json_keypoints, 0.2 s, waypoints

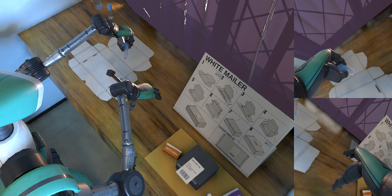R 554 25 94, 0 0 -100, 100 0 0, 96, tips 15 -12 123, 21 106 124, 4 106 125, -13 107 122, -28 104 102. L 654 287 131, -1 1 -100, -100 -8 1, 16, tips 15 -31 125, 21 -62 125, 3 -62 125, -12 -57 122, -28 -59 109. Base. Camera 144 -544 1185, 33 44 -84, 80 -61 0
{"right": {"points": [554.6, 25.2, 214.3, 496.5, 25.3, 94.3, 612.5, 25.3, 94.2], "thumb": [15.0, -12.0, 123.1], "index": [21.1, 105.6, 124.2], "middle": [4.0, 106.3, 125.3], "ring": [-12.5, 106.7, 121.6], "little": [-28.1, 104.3, 102.2]}, "left": {"points": [654.6, 285.8, 250.8, 635.6, 285.4, 130.9, 671.7, 288.2, 130.7], "thumb": [14.7, -30.9, 124.6], "index": [20.9, -62.4, 125.3], "middle": [3.4, -61.9, 125.3], "ring": [-12.1, -56.7, 121.6], "little": [-28.0, -59.4, 109.3]}, "base": [0.0, 0.0, 0.000]}

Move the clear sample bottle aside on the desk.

{"right": {"points": [554.9, 26.0, 214.0, 496.8, 25.9, 94.0, 612.8, 25.9, 94.0], "thumb": [14.9, -12.0, 123.1]}, "left": {"points": [655.0, 286.5, 250.3, 643.2, 286.7, 130.4, 664.7, 288.3, 130.3], "thumb": [14.7, -41.8, 121.7], "index": [21.0, -55.9, 123.4], "middle": [3.8, -58.1, 123.7], "ring": [-12.1, -56.6, 121.6]}, "base": [1.6, 6.4, 0.005]}
